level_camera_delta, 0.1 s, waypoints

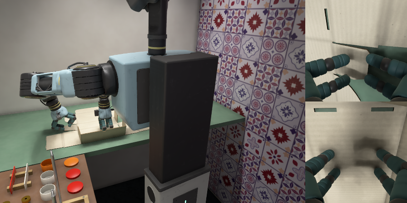R -246 591 1052, 0 100 0, 41 0 -91, 68, tips 19 -43 131, 19 41 131, -19 40 131, -19 -37 130. L -462 596 1074, 29 95 13, -87 32 -39, 21, tips 19 21 110, 19 -16 108, -19 -17 108, -19 21 110. Base. Camera 607, 1 37 93, 100 -1 0

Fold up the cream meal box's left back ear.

R501513499500500500504t500498500i500503501m500504500r500493501 L521464511506500485492t500496498i500502499m500502499r500495497 B500500500
